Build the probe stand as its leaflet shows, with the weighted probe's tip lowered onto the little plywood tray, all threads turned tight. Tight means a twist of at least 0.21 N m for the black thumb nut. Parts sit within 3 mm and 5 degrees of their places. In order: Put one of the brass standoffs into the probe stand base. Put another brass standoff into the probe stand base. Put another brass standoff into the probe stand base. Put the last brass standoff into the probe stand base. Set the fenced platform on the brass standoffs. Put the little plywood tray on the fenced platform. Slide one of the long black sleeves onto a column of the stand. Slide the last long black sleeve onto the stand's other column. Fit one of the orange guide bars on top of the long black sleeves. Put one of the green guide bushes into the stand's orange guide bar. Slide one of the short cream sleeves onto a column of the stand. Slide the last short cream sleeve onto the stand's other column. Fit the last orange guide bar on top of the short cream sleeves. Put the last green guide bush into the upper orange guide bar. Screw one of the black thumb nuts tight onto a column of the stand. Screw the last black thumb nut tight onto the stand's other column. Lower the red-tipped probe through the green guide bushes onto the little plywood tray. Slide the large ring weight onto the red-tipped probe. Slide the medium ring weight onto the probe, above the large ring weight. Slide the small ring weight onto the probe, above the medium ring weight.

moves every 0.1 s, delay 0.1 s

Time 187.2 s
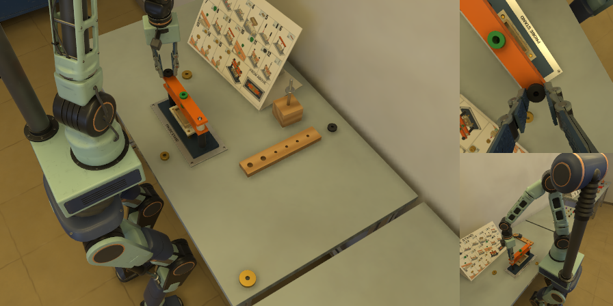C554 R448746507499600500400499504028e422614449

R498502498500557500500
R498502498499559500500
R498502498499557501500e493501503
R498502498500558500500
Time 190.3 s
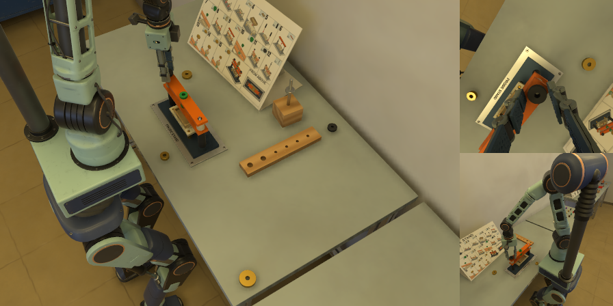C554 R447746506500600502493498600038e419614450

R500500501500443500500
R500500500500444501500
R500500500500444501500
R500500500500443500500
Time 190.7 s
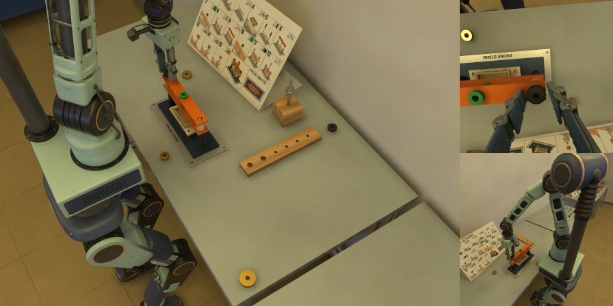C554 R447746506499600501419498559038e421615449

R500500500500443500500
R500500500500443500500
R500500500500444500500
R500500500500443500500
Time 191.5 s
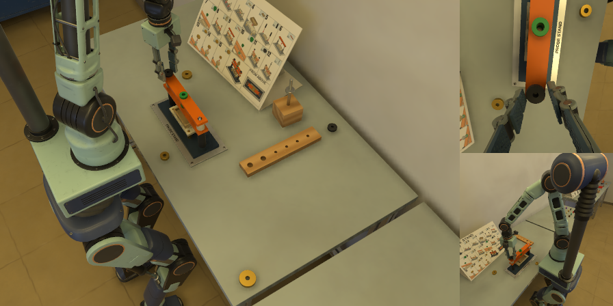C554 R447746506499600498454498411038e424615449

R500500499500443500500
R499500500500444500500
R500500500500444500500
R500500500500446500480
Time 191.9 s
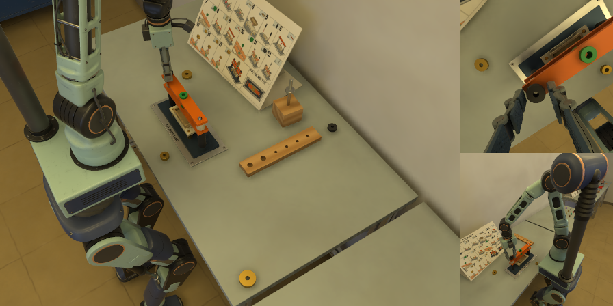C554 R447746506501600498538498407038e426615448

R500500500500467500500
R500500500500489501500
hold
R499500500500500500500
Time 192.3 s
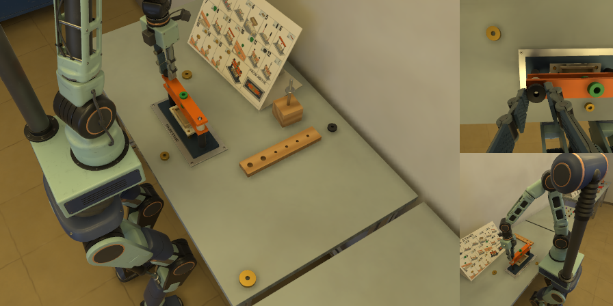C554 R447746506501600499571498430029e426615448

hold
R499500500500504500500
R499500500500523500500
R500500500500544500500
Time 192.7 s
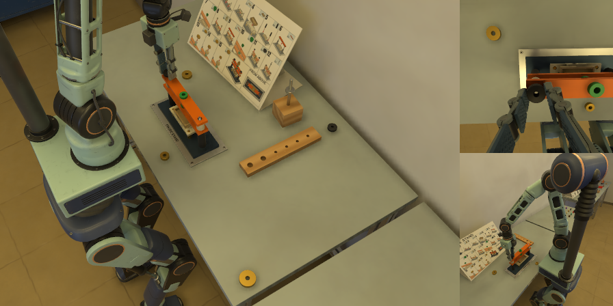C554 R447746506502600499567498426028e426615448

R500500500500553500500
R500500500500555499500
R500500499500555499500
R500500499500555500500
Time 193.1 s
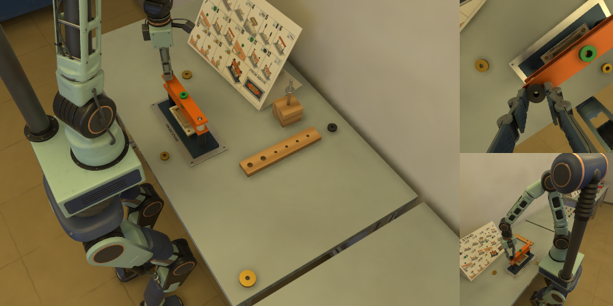C554 R447746506500600498495499400028e425615449

R499500499500555500500
R499500499499555500500
R499500499499554500500
R499500498500555500500
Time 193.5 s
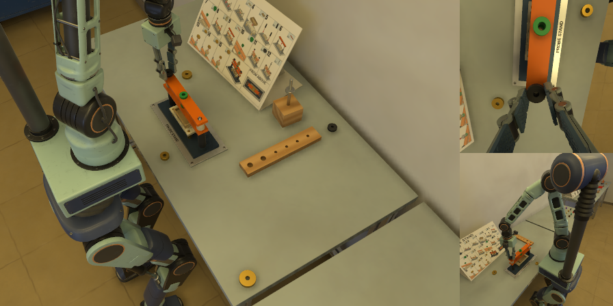C554 R447746507499600499422499437028e424615449

R499500498500554500500
R499500498499555500500
R498500498499554500500
R498500498499555500500
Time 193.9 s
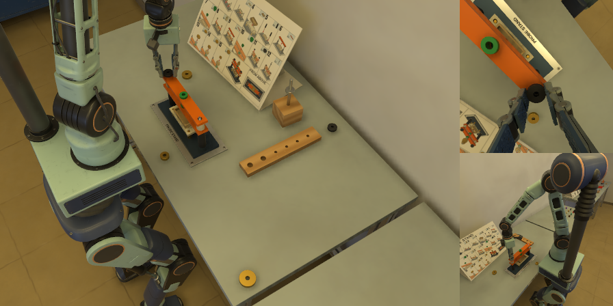C554 R448746507499600501401499514028e422615449

R498500498499555500500
R498500498499555500500
R498500499499554500500
R498500499500554500500e492500502
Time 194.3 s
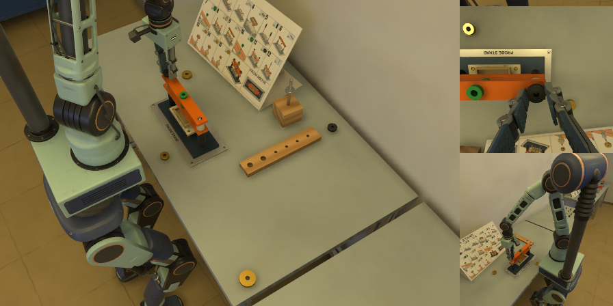C554 R448746506500600502444498583028e420614450

R497500499500555500500
R497500499500555500500
R498500500500554500500
R498500500500554500500
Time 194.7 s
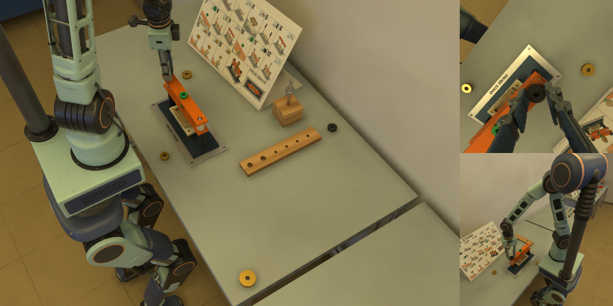C554 R448746506501600502523498597028e418614450

R498500500500554500500
R498500500500555500500
R498500500500555500500
R498500501500554500500
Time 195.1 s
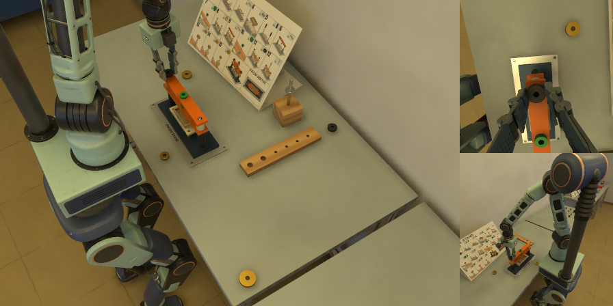C554 R448746506502600501587498549028e416615452

R499500501500555499500
R499500501500551499500
R499500501500531499500
hold
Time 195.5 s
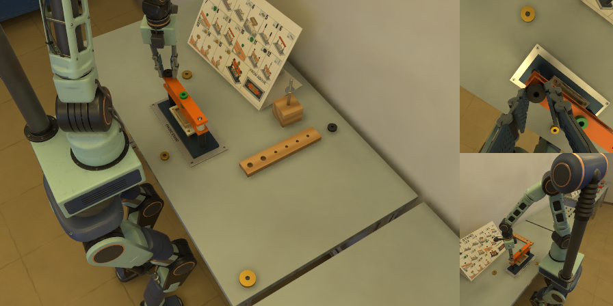C554 R447746506501600499597499475028e415615453

hold
hold
R499500500500475499510
R499500500500450500500
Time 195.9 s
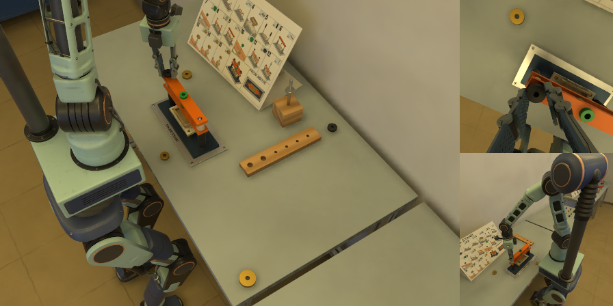C554 R447746506501600499596498472028e415615453

R500500500500442500500
R501500500500440500500
R500500500500441500500
R500500500500441501500
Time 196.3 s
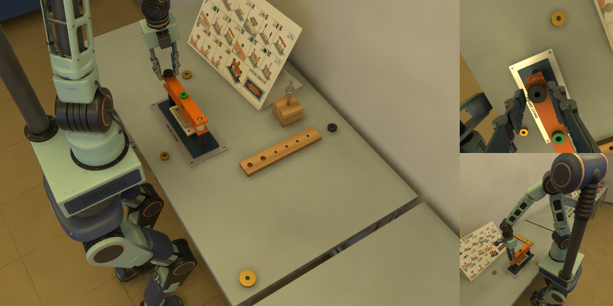C554 R447747506502600501580498560038e417614451

R501500500500442501500
R501500500500442501500
R500500500500441500500
R500500500500441500500
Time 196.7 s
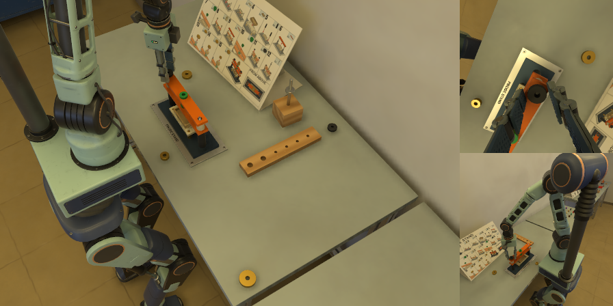C554 R447747506500600501505499600038e419614450

R500500500500442501500
R500500500500442501500
R500500501500441500500
R500500500500441500500
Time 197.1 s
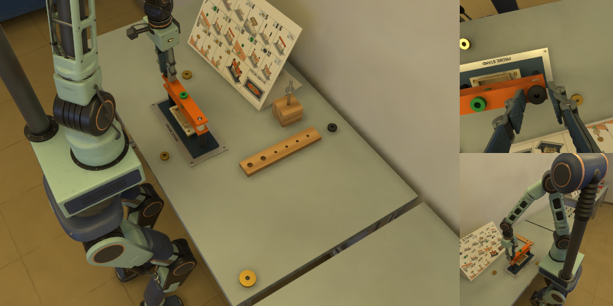C554 R447747506499600501426499567038e421615450

R500500500500441501500e501501502
R500500500500441501500
R499500501500441500500
R500500500500442500500
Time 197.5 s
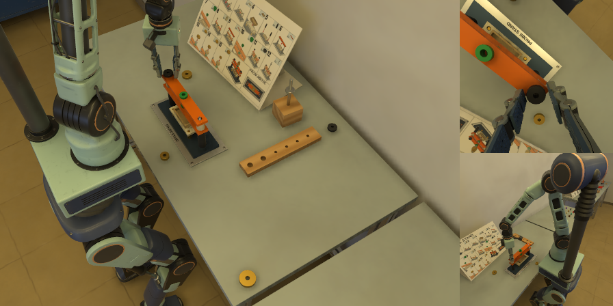C554 R447747506498600500401498484038e422615450

R501500500500442500500
R500500500500442500500
R500500500500441500500
R500500500500441501500
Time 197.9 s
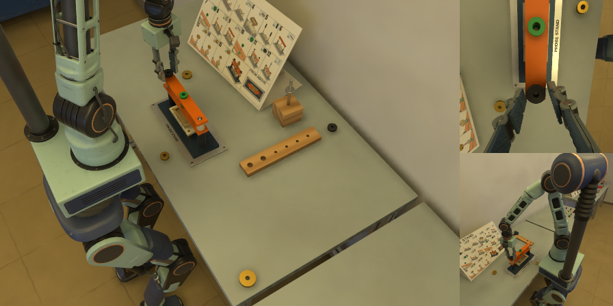C554 R447746506500600498450499413038e424615449

R500500500500441501500
R500500500500442500500
R499500500500442500500
R499500500500446500479
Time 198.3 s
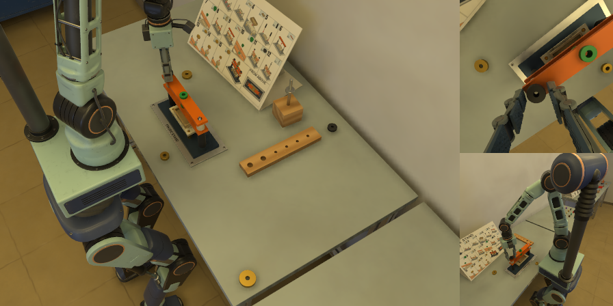C554 R447746506501600498536498407038e426615448

R500500500500466500500
hold
hold
hold
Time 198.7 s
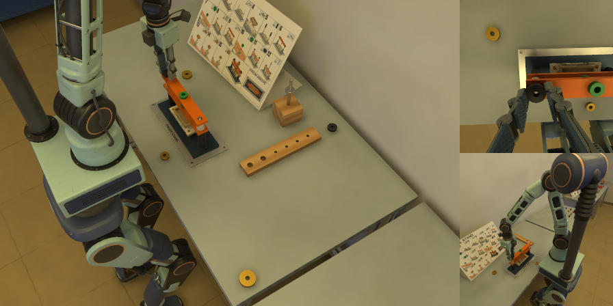C554 R447747506502600498570497429029e426615448

hold
R500500500500504500500
R500500500500523500500
R500500500500543500500
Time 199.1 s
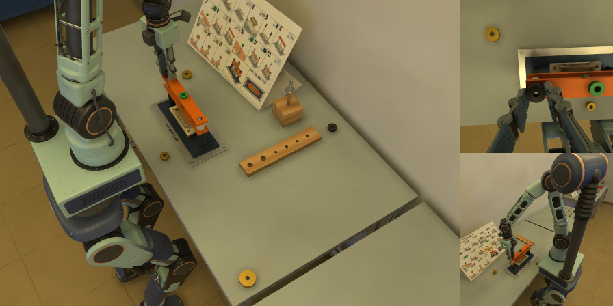C554 R447747506502600498565498424028e426615448

R500500500500552500500
R500500500500555500500
R500500500500555499500
R500500499500554499500
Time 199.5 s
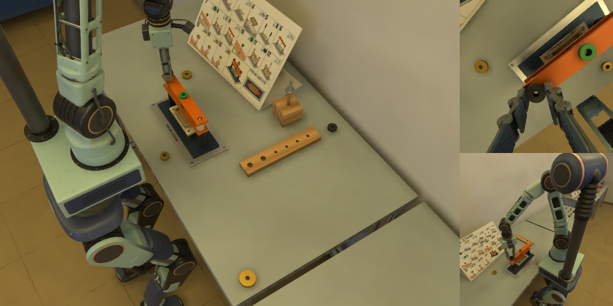C554 R447747506500600498492498400028e425615449

R500500499500554500500
R500500499500554500500
R500500498500555499500
R499500498500555499500
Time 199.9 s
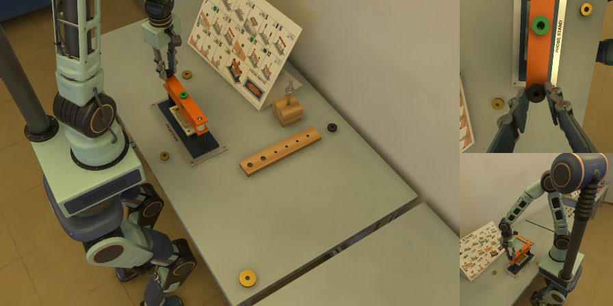C554 R447747507499600499422499438028e424615450

R499500498499555500500
R499500498499555500500
R498500498499554500500
R498500498500555500500
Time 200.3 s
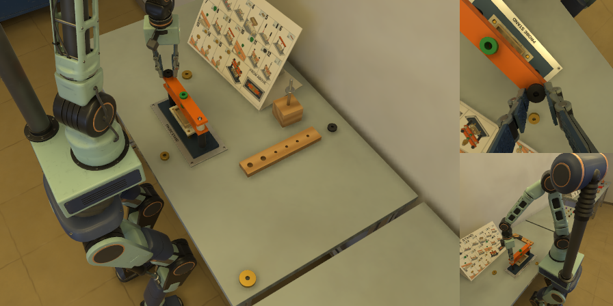C554 R448747507499600501401499516028e422615450

R498500498500555500500
R498500498499555500500
R497500498499555500500e492500502
R497500499499555500500
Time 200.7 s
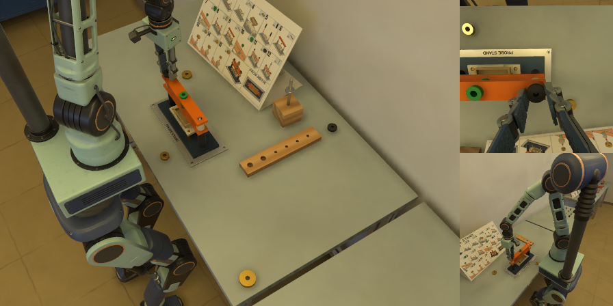C554 R448747506500600502445498583028e420615450

R497500499499554500500
R497500499500555500500
R497500500500555500500
R497500500500555500500
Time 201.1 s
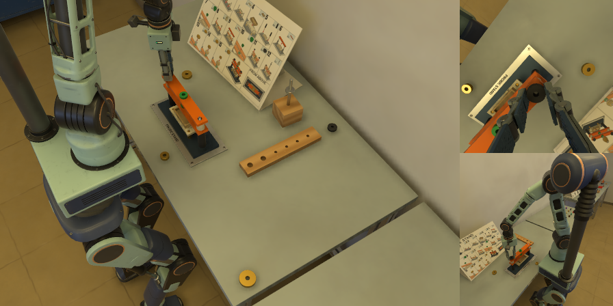C554 R448747506501600502514498599028e418615450

R498500500500555500500
R498500501500554500500
R498500501500554500500
R498500501501554500500
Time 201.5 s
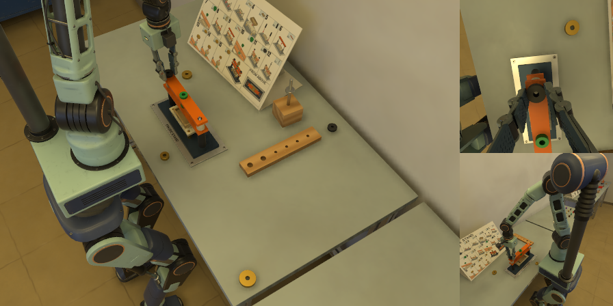C554 R448747506502600501583498556028e417615451

R499500501501555499500
R499500501500551499500
R499500501500532499500
R499500501500511499500
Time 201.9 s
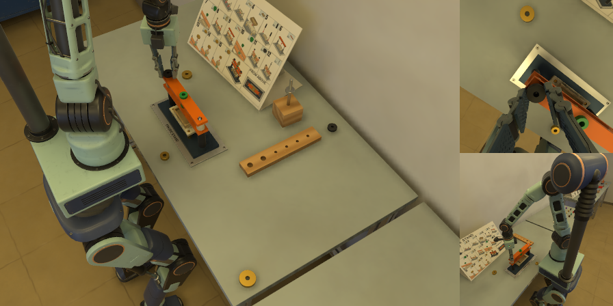C554 R447747506501600499597499474028e415615453

hold
hold
R500500501500475500510
R500500501500450500500
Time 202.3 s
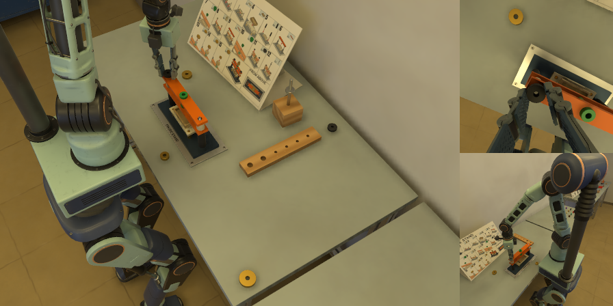C554 R447747506501600500597499474029e415615453

R500500500500440500500
R500500499500440500500
R500500500500442500500
R500500500500441500500
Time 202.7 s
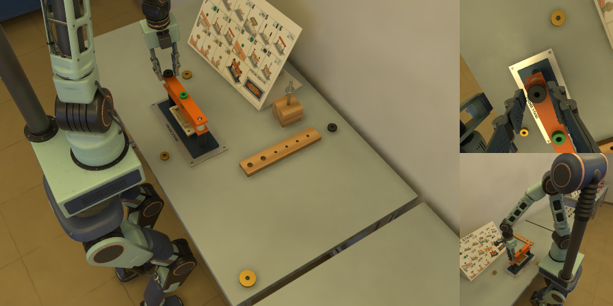C554 R447747506502600501581498559039e417615451

R500500500500442501500
R500500500500441501500
R500500500500442501500
R500500500500442500500
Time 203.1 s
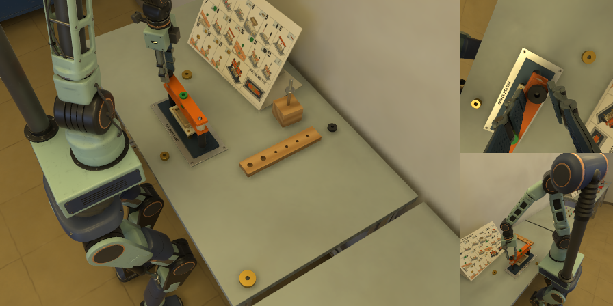C554 R447747506500600501505499600039e420615450

R501500500500442500500
R500500500500442501500e502500501
R500500501500441501500
R500500501500441500500
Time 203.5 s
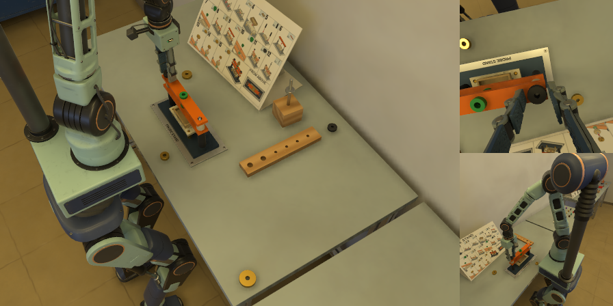C554 R447747506499600501426499568039e421615450

R500500500500440500500
R500500499500441501500
R500500500500441501500
R500500500500442500500
